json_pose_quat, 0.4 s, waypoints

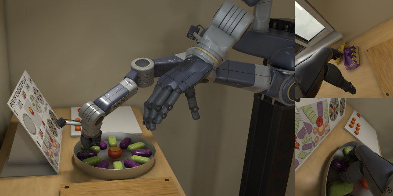R 611 -183 21, 0 0 -100, -25 -97 0, 12, tips 15 28 123, 16 65 125, 7 45 63, -10 43 56, -22 42 51. L 580 380 386, 0 0 -100, -100 0 0, 96, tips 15 12 123, 21 -106 124, 4 -106 125, -13 -107 122, -28 -104 102. Base. Camera 945 1009 675, -41 -85 -32, -91 42 5
{"right": {"position": [0.611, -0.183, 0.021], "rotation": [0.002, -0.992, 0.126, 0.001], "gripper": 0.012, "thumb": [0.015, 0.028, 0.123], "index": [0.016, 0.065, 0.125], "middle": [0.007, 0.045, 0.063], "ring": [-0.010, 0.043, 0.056], "little": [-0.022, 0.042, 0.051]}, "left": {"position": [0.580, 0.380, 0.386], "rotation": [0.001, 0.707, -0.707, -0.001], "gripper": 0.096, "thumb": [0.015, 0.012, 0.123], "index": [0.021, -0.106, 0.124], "middle": [0.004, -0.106, 0.125], "ring": [-0.013, -0.107, 0.122], "little": [-0.028, -0.104, 0.102]}, "base": [0.000, 0.000, 0.000]}

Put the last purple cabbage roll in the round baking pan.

{"right": {"gripper": 0.014, "thumb": [0.015, 0.026, 0.123], "index": [0.016, 0.068, 0.125], "little": [-0.022, 0.042, 0.050]}, "left": {"position": [0.580, 0.381, 0.386], "rotation": [0.000, 0.707, -0.707, -0.001]}}
